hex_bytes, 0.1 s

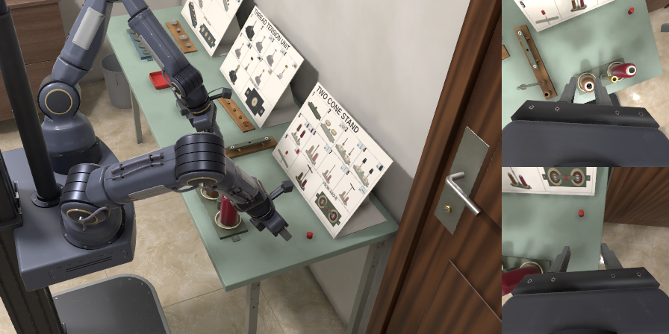R 122 1179 1045, 42 87 28, 55 1 -84, 59. L -59 1084 1300, 38 93 -1, -3 0 -100, 34. Base. Camera 1302, 2 67 74, 100 -4 0

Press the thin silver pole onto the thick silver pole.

80080080080080080077C7E06EA7C78107F47CEB1D800800800
